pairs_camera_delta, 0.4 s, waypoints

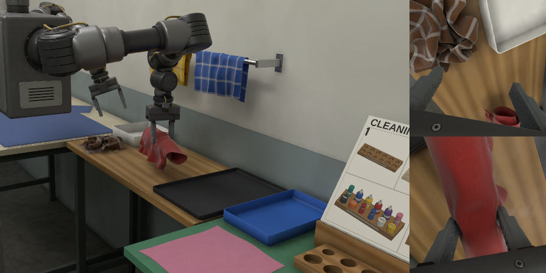R -150 9 1672, -5 96 27, -91 6 -40, 51. L -369 -108 1912, 31 93 21, 95 -32 3, 90. Base. Camera 598, 5 -96 -27

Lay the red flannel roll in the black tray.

R: position x=+38 y=+7 z=-32 rotation rx=-0.7 ry=+12.3 rz=+3.5 grip=-6 | L: position x=+0 y=+0 z=+0 | base forward=+0 left=+0 turn_left=+0.0
